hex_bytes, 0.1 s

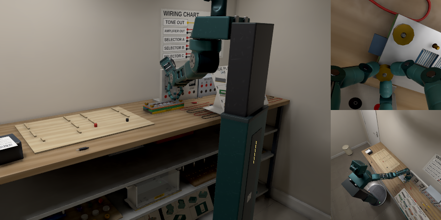R 70 448 1743, 0 100 -1, -88 0 -48, 18, tips 0 -19 151, 14 8 151, -15 9 150. Base. Camera 503, 1 29 96, 100 -2 0

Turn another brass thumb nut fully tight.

800800800800800800DE68007F38018008008007F380A7F9800800800
